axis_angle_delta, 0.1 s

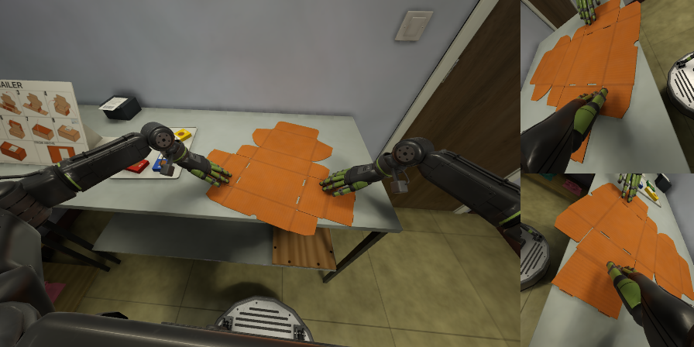R 478 -269 832, -8 -23 -97, 35 90 -24, 31, tips 56 104 74, 26 143 98, 5 158 96, -18 145 97, -40 124 84. L 475 261 833, -9 24 -97, -40 88 25, 32, tips 56 -104 75, 27 -143 98, 0 -158 96, -18 -145 97, -40 -121 88. Base. Head 6 49. Camera 98 8 1350, 66 7 -75, 10 -99 0

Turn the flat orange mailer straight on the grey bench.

right position: 0.1 0.2 -0.7; rotation: -0.84 0.54 -0.01 3.1; gripper: 2.9; thumb: 0.0 0.1 0.0; index: 0.2 0.2 -0.6; middle: -0.3 -0.7 0.9; ring: 0.0 0.0 0.0; little: 0.0 0.1 0.0
left position: -3.3 0.1 -0.7; rotation: 0.58 0.64 -0.50 2.9; gripper: 1.7; thumb: 0.0 0.0 0.0; index: 0.2 -0.1 -0.3; middle: 1.0 0.9 1.1; ring: 0.0 0.0 -0.1; little: -0.1 -0.2 -0.2
base: 0.0 0.0 0.0
